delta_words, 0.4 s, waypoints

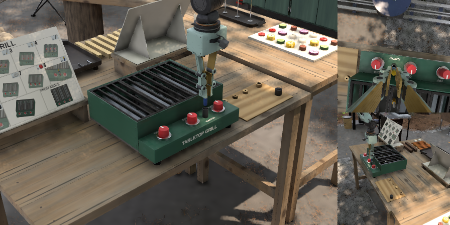R 121 847 1572, 1 100 0, -76 0 -65, 13. Base. Camera 1043, -1 51 86, 100 2 0

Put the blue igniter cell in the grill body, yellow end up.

R down 6 near 1 tipaway 0 close 12 B500500500
